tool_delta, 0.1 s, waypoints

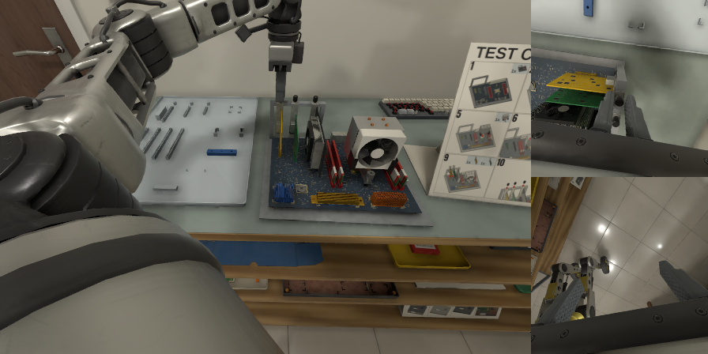R 515 102 -197, 0 100 0, 69 0 -72, 110. L 37 238 533, 0 100 1, 14 -1 99, 17. Base. Head 46 45. Camera 375, 0 70 71, 100 0 0

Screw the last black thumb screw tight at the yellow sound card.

R501499501 L500500499500500452491 B500500500 E499500
